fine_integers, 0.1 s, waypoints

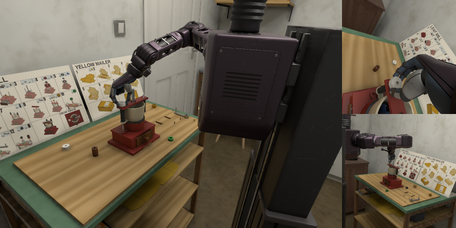R 427 -179 218, 0 0 -100, 91 42 0, 19, tips 11 23 104, 20 55 105, 5 55 105, -9 35 48, -18 34 43. Base. Camera 103 488 523, 17 -88 -43, -98 -22 5
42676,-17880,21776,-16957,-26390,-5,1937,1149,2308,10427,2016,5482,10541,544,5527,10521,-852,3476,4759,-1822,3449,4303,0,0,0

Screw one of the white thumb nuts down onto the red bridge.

42691,-17879,21564,-24907,-19032,-62,480,1376,3511,10070,1899,4779,10350,522,4914,10314,-858,3506,4732,-1766,3375,4356,-20,10,-3
